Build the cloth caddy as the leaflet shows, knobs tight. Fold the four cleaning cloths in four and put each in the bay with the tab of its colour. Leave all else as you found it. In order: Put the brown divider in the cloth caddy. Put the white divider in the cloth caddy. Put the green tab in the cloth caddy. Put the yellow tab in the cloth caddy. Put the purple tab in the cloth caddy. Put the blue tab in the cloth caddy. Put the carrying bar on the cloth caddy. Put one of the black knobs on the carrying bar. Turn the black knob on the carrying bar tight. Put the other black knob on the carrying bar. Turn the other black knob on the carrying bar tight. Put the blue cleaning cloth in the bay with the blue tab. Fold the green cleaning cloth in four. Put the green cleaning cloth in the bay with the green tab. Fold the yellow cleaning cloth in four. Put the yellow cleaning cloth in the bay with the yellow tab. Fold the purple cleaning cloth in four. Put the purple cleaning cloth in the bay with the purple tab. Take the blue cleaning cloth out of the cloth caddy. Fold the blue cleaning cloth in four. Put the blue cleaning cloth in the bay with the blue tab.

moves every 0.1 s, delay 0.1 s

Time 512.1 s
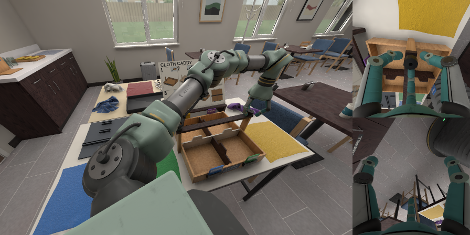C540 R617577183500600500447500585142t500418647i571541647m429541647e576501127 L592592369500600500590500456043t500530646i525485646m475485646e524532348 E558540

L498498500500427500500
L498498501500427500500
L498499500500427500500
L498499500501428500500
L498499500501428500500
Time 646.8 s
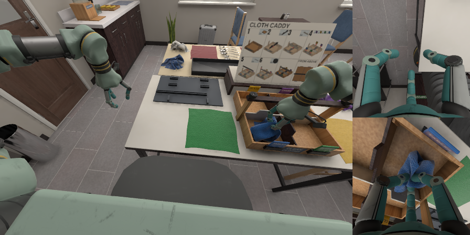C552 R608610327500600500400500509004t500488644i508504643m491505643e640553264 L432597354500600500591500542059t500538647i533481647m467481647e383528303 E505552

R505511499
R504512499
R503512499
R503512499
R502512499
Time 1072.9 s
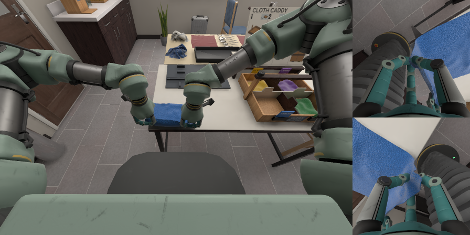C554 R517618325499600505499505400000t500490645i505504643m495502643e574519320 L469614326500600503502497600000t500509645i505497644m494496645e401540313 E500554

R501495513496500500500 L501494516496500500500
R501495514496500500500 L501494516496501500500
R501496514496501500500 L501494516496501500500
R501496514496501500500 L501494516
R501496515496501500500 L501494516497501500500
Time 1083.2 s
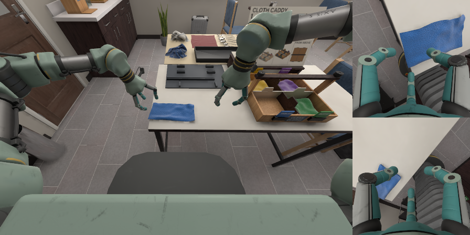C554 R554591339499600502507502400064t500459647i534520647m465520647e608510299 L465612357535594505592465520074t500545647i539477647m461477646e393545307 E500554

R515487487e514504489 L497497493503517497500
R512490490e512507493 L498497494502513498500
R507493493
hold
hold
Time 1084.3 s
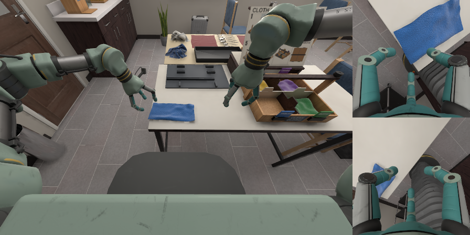C554 R559587335499600500509500400064t500459647i534520647m465520647e615510294 L464611354538593500593462500075t500545647i539477647m461477646e391545306 E500554

L499508500500501498500t500494499i493504499m507504499
L499511500500502497500t500497500i497501500m502501500
L499514500500502496500t500496500i495502500m504502500
L498516500500502496500t500490498i488507497m512507497
L498518501500503495500t500496500i497502500m504502500
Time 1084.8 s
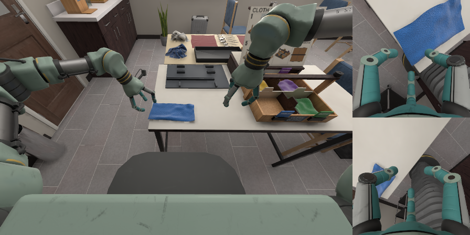C554 R559587335499600500509500400064t500459647i534520647m465520647e615510294 L464615355541591499591459499063t500540646i534480646m466480646e390549306 E500554

L499518501500503495500t500496500i496503500m504503500
L499519501t500491498i489506497m510506497
L500518500500502497500t500499500i498501500m502501500
L500517500t500503501i504498501m496498501
L501517499t500505502m493496503
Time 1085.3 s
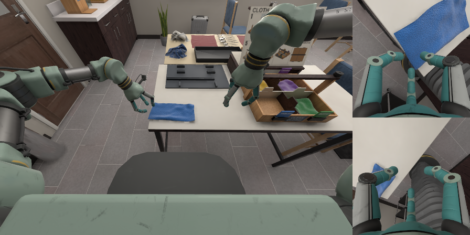C554 R559587335499600500509500400064t500459647i534520647m465520647e615510294 L463622356545589498589455496042t500531645i524486645m476486644e390555306 E500554

L501516499
L501516498
L501515498
L501514499
L500511499
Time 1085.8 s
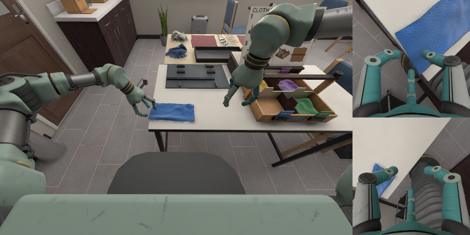C554 R559587335499600500509500400064t500459647i534520647m465520647e615510294 L464628355546589497589454495053t500535647i530483646m470483647e391558306 E500554

L500509499
L500506499
L500505499
hold
L500502499
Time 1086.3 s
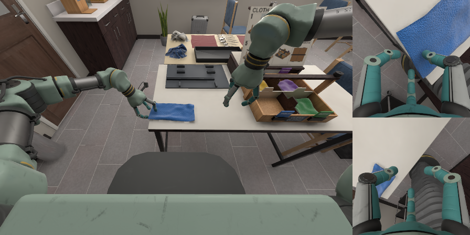C554 R559587335499600500509500400064t500459647i534520647m465520647e615510294 L464632356546589498589454495053t500535647i530483646m470483647e392560306 E500554

hold
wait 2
Lt500498500i498501500m503502499
L500499498t500493498i492505498m510505497
L500498498t500499500i499500500m502501500
Lt500492498i492504498m508505498
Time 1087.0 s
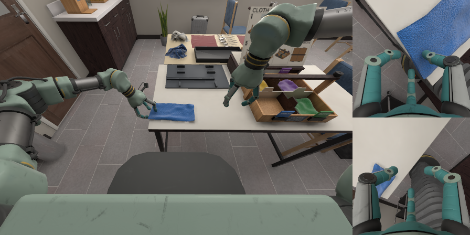C554 R560587335499600500509500400064t500459647i534520647m465520647e615510294 L464632356546589498589454495045t500533646i526485645m475486645e392560306 E500554

L499498499t500498500i499500501m500500501
L499497499t500496500i498501501m502501501
Lt500497501i499501502
L499497499i497502501m503501501
L499497499t500496500
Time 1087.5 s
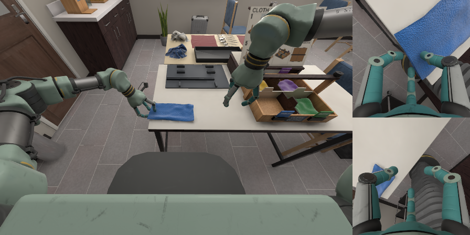C554 R559587335499600500509500400064t500459647i534520647m465520647e615510294 L464632356546589498589454495039t500529647i523486647m477487647e391560306 E500554

L498496499t500495500i496503500m504502500
Lt500495500i497502500m503502500
L499496499t500495500i496502500m504503500
L499496499t500494500
L499496499t500495498i494503497m506503497
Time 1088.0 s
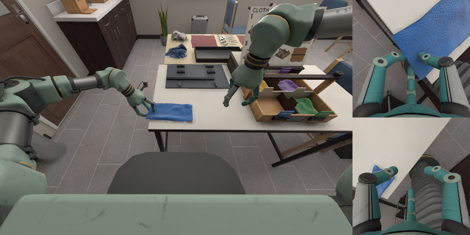C554 R559587335499600500509500400064t500459647i534520647m465520647e615510294 L463631356546589497589454495028t500524647i518489647m482490647e391559306 E500554

L499495499t500487495i484509492m516509492
L500495499t500481490i476514485m524514485
L500494499t500482491i478513486m521513486
L500494499t500487493e502495502
L500494499m514509490
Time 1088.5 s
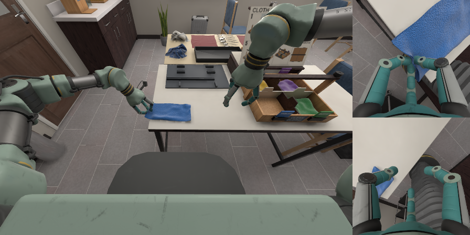C554 R559587335499600500509500400064t500459647i534520647m465520647e615510294 L463630355546589498589454495000t500512643i506497641m495497641e391559306 E500554

L501494499
L501494499i484509489m515509490
L501494499t500486493
L501494499m515509489
L501494499i483509488
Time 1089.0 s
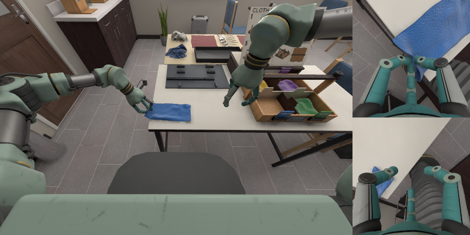C554 R559587335499600500509500400064t500459647i534520647m465520647e615511294 L463628356546589498589454495000t500512643i506497642m495497641e391557306 E500554

Lt500485492i483510488m516510488
hold
hold
Li482510487
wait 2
L498498499
L497497499
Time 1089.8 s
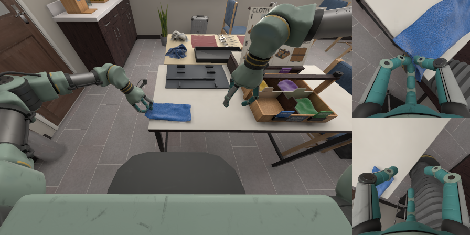C554 R559587335499600500509500400064t500459647i534520647m465520647e615511294 L463627356546589498589454495000t500512644i506496642m495497642e391556306 E500554

L494495499
L493494499
L491493499
L490492499
L489492499
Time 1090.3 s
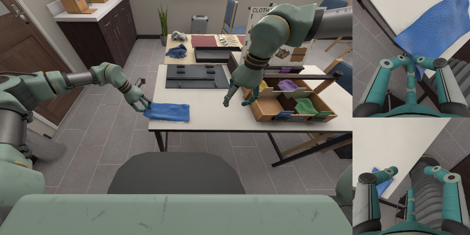C554 R559587335499600500509500400064t500459647i534520647m465520647e615511294 L461626356546589498589454495000t500512644i506496642m495497642e390556305 E500554

L489491499
L489491499
L489491499
L489491499
L488492499
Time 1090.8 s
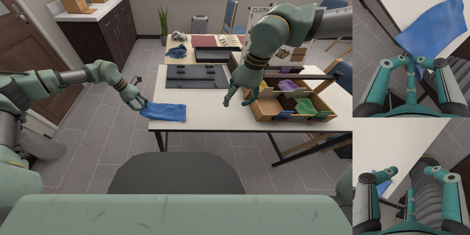C554 R559587335499600500509500400064t500459647i534520647m465520647e615511294 L457623356546589498589454495000t500512644i506496642m495497642e387554303 E500554

L488492499
L489492499
L489491499
L489491499
L489491500
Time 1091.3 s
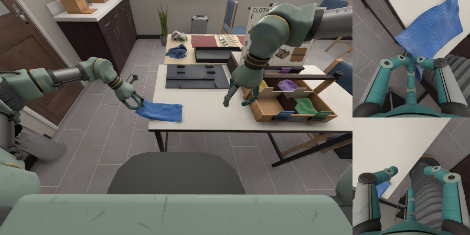C554 R560587335499600500509500400064t500459647i534520647m465520647e615511294 L453620356546589498589454495000t500512644i506496642m495497642e385553301 E500554

L489491500500500501500
L489491500
L489491499
L489491499
L489491499
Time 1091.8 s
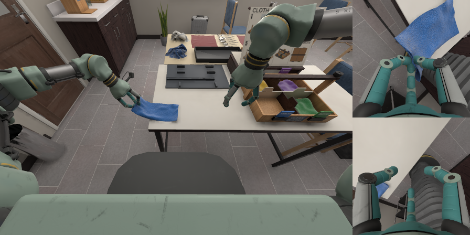C554 R560587335499600500509500400064t500459647i534520647m465520647e615511294 L448617356545589497589455495000t500512644i506496642m495497642e383551299 E500554

L489491499
L489491500501500501500
L490492500
L491492499
L492494499
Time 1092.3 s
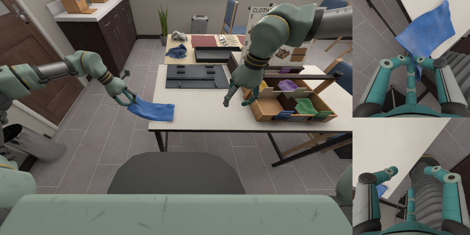C554 R560587335499600500509500400064t500459647i534520647m465520647e615511294 L444615356544590498589456495000t500512644i506496642m495497642e382549298 E500554

L494495499
L496496499
hold
hold
hold
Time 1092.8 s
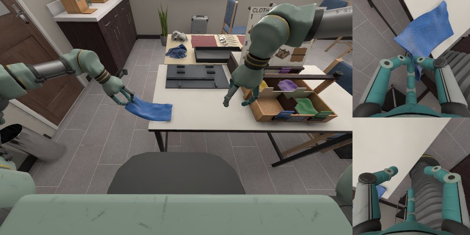C554 R560587335499600500509500400064t500459647i534520647m465520647e615511294 L442613356544590498590456495000t500512644i506496642m495497642e381549297 E500554

L500496499500500501500
L500494499500500502500
L501492499500500503500
L503490499500500504500
L507490498500500506500
L511490498501500507500
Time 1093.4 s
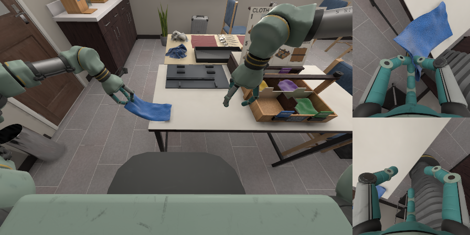C554 R560587335499600500509500400064t500459647i534520647m465520647e615511294 L443611356541591498591459495000t500512644i506496642m495497642e382547298 E500554

L514491498501500508500
L516491497501500507500
L517491498500500507500
L517491498500500507500
L517492498500500508500
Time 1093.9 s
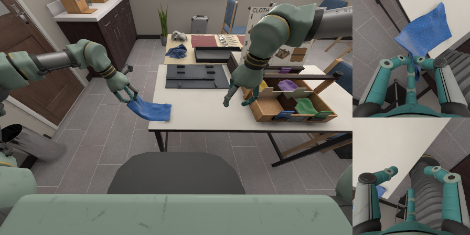C554 R559587335499600500509500400064t500459647i534520647m465520647e615511294 L448608356532595498595468495000t500512644i506496642m495497642e386542301 E500554

L517493498501500508500
L517494497501500509500
L518495497501500509500
L518495498501500510500
L518496498501500510500
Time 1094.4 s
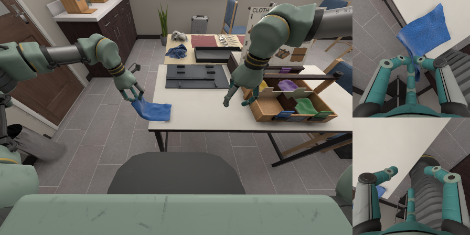C554 R559587335499600500509500400064t500459647i534520647m465520647e615511294 L454607356521598499598479495000t500512644i506496642m495497642e392538306 E500554

L518497498501500510500
L518497498501500510500
L518497498501500510500
L518498498501500510500
L518500498501500510500
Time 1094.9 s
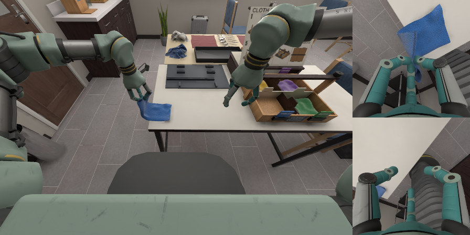C554 R559587335499600500509500400064t500459647i534520647m465520647e615511294 L460606355509600500599491495000t500512644i506496642m495497642e399534311 E500554

L517501498500500510500e532489514
L517504498500500510500
L516505498500500509500
L517505498501500509500
L516505498501500509500
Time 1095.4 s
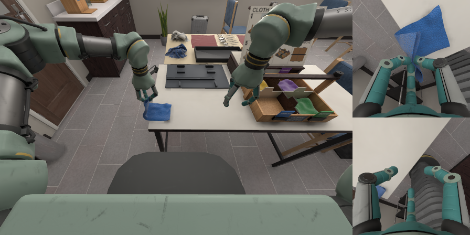C554 R559587335499600500509500400064t500459647i534520647m465520647e615510294 L466607355496600500600504495000t500512644i506496642m495497642e412530317 E500554

L516505498501500509500
L516506498501500509500
L516506498501500509500i482511487
L516506498501500509500
L515508498501500508500
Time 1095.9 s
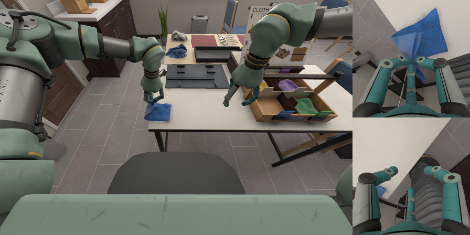C554 R559587335499600500509500400064t500459647i534520647m465520647e615510294 L472610355485599501599515495000t500512644i506496643m495497642e422529320 E500554

L514509498500500507500
L513510498500500506500
L511511498500500506500
L510512498501500506500
L510512498501500506500
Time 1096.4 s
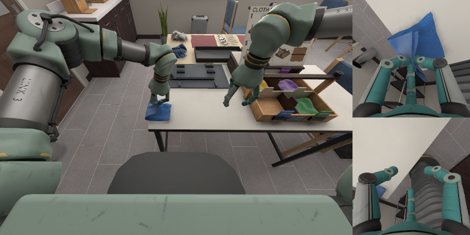C554 R559587335499600500509500400064t500459647i534520647m465520647e614510294 L477614355475597501597525495000t500512644i506496643m495497642e434530323 E500554

L511512498501500505500
L511512499501500505500
L511512499500500505500
L510512499500500506500m517510487
L510511498500500505500
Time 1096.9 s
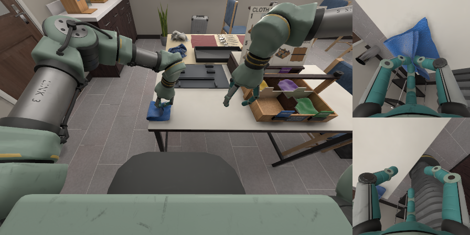C554 R559587335499600500509500400064t500459647i534520647m465520647e614510294 L481619355468595501595532495000t500512644i506496643m495497642e443533325 E500554

L509510498501500505500
L507508498501500504500
L505506499
hold
L501501499500500501500
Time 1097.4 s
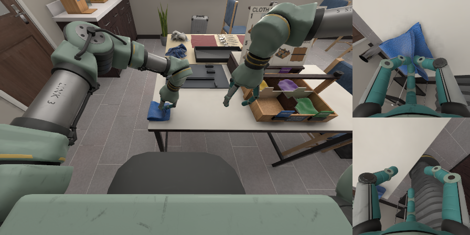C554 R559587335499600500509500400064t500459647i534520647m465520647e614510294 L484622354463593502593537495000t500512644i506496643m495497642e448536325 E500554

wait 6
L498499499
hold
hold
L499499499500500499500t500489495i487508491m512507492
L499499499500500498500t500491496i489507493m510506494
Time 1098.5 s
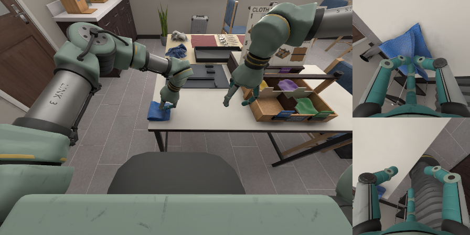C554 R559587335499600500509500400064t500459647i534520647m465520647e614510294 L484623355463593502593537495000t500512644i506496643m495497642e449536325 E500554

L500499498500500497500t500494498i493504496m506504497
L501499498500500496500t500501501i503499501m496498502
L501499498500500495500t500506502i509495503m490495504
L502499499500500494500t500507502i511494503m488494504
L502499499500500492500t500507502i509495503m490494503
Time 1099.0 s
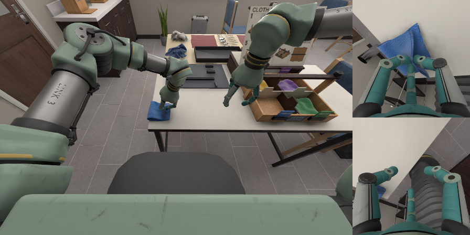C554 R559587335499600500509500400064t500459647i534520647m465520647e614510294 L485623355467594502594533495011t500515646i511494645m489494645e447536325 E500554

L503498499499500491500t500504500i505497501m494497501
L503498498499500490500t500504500i504498500m496498500
L504499498499500490500i503498500
L504499498500500489500t500504500i504498500m497498500
L504499498500500489500t500503500i504498500m497498500
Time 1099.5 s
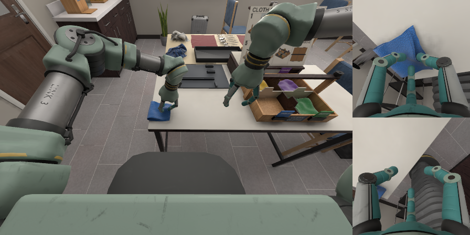C554 R559587335499600500509500400064t500459647i534520647m465520647e614510294 L486623354476597501597524495027t500522647i519489646m481489646e442538325 E500554

L504499499500500489500t500504500i504498500m496497500
L505499499499500489500t500503500i503498500
L505500499499500489500t500505500i504497500m495497500
L506500498499500489500i503498500
L505500498500500489500t500505500i505497500m495497500
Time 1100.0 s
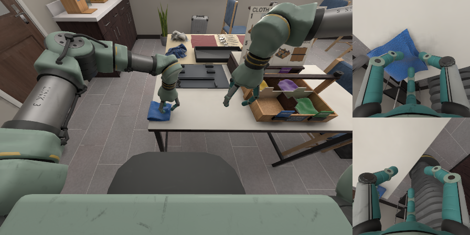C554 R559587335499600500509500400064t500459647i534520647m465520647e614510294 L489623354492600500600508495041t500529647i524486647m476486647e433541325 E500554

L506500498500500489500
L506500498499500489500t500505500i505497500m495498500
L506499499499500489500
L506499499499500489500t500505500i504498500m496498500
L506499499500500490500m497498500
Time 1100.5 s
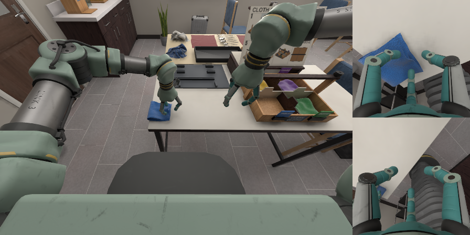C554 R559587335499600500509500400064t500459647i534520647m465520647e614510294 L492624354506600500600494495054t500535647i530482647m469483647e427545324 E500554

L506498499500500491500t500503500i503499500
L505498499500500492500t500502500i502499500m498498500
L505498498500500493500t500502500i502499500
L504499498500500494500
L503498498500500495500m499500500
